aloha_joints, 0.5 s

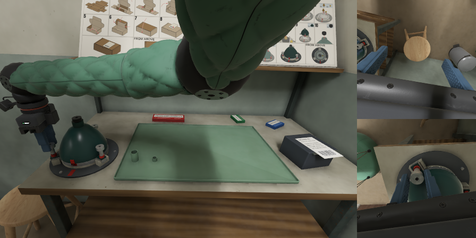R joints 55 8 -86 81 56 -83 152, 691 187 79, 0 -1 -100, 98 21 0, 30. L joints 19 70 -30 124 69 -93 42, 571 438 296, 0 0 -100, 0 100 0, 110. Torso joints 931. Base. Camera 256 -224 401, 90 -1 -44, 1 -100 3
[0.340, 1.216, -0.528, 2.168, 1.196, -1.623, 0.736, 1.00, 0.962, 0.141, -1.508, 1.413, 0.970, -1.456, 2.646, 0.27, 0.931, 0.000, 0.000, 0.000]

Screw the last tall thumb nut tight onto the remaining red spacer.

[0.340, 1.216, -0.528, 2.168, 1.197, -1.623, 0.737, 1.00, 1.087, 0.143, -1.674, 1.423, 1.103, -1.342, 1.604, 0.27, 0.930, 0.000, 0.000, 0.000]
